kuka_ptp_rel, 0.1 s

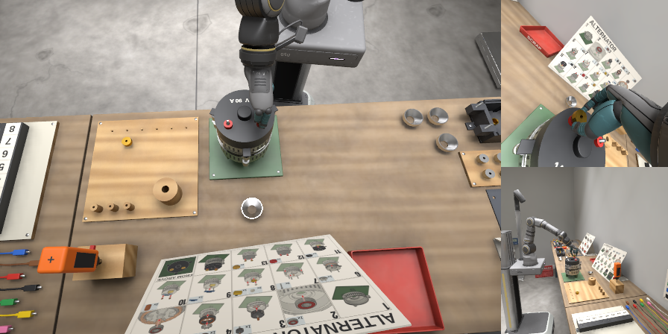R joints 26 6 7 113 27 31 -43, 490 -98 193, -2 0 -100, 100 8 -2, 10, tips 12 24 104, 13 57 105, 5 37 53. Torso joints 570. Base. Camera 781 -99 674, -35 -2 -94, -9 100 1

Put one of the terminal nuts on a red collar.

PTP_REL {A1 -3.21, A2 -0.37, A3 -1.09, A4 0.43, A5 -12.54, A6 0.03, A7 18.89}
GRIP(0.0)
